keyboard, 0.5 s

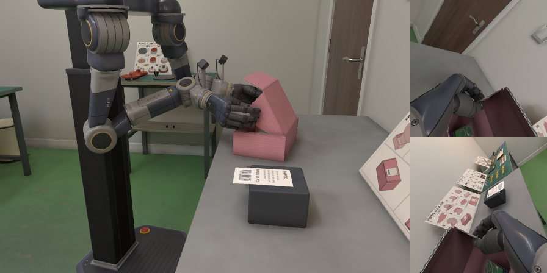R 139 219 877, 99 16 -6, -9 16 -98, 0, tips 15 38 124, 22 52 125, 4 55 126, -13 55 122, -28 50 109. L 220 220 1070, 74 16 -65, -63 -17 -76, 0, tips 15 -39 124, 22 -54 125, 5 -55 126, -12 -54 122, -28 -50 109. Base. Camera 1158, 0 32 95, 100 1 0

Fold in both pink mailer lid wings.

R> a7 f10 w2 k3 l5 x1 L> a7 f11 w7 k1 l6 x1
